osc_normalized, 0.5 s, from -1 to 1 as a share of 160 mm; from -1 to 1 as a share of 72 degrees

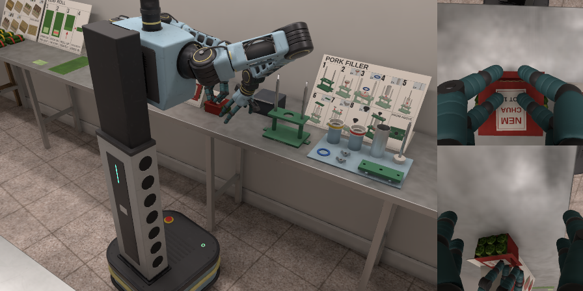R 366 -106 847, 6 42 -91, -99 15 0, 112, tips 19 -66 131, 19 66 131, -19 66 131, -19 -66 131. L 390 42 853, -40 -7 -92, -18 98 0, 15, tips 19 16 131, 19 -15 131, -19 -15 131, -19 16 131. Base. Camera -738 -1045 1639, 61 57 -55, 69 -73 0

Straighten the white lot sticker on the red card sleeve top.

[0.002, 0.000, -0.002, 0.000, 0.000, 0.000, -1.00, 0.000, 0.000, 0.000, 0.000, 0.000, 0.000, 0.000, 0.000, 0.000, 0.000, 0.000, 0.000, 0.115, 0.016, 0.034, 0.000, 0.000, 0.000, 0.73, 0.000, 0.000, 0.000, 0.000, 0.000, 0.000, 0.000, 0.000, 0.000, 0.000, 0.000, 0.000, 0.000, 0.000, 0.000]
